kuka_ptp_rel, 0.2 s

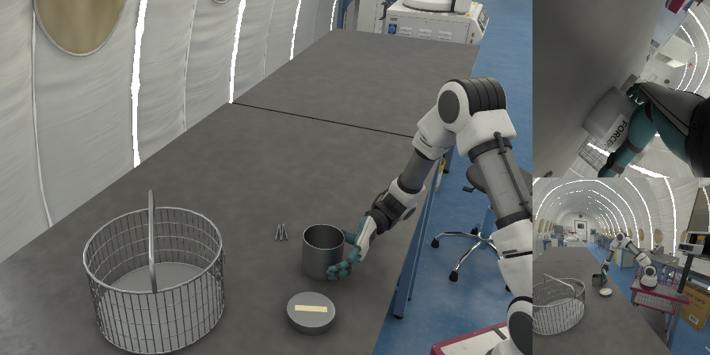R joints 94 45 2 115 -114 -83 -75, 470 -564 52, 93 -33 -14, 30 93 -20, 96, tips 17 -30 113, 21 124 112, 4 121 115, -12 124 110. Camera 939 283 831, -30 -80 -51, -94 34 1

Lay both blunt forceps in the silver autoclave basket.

; hold
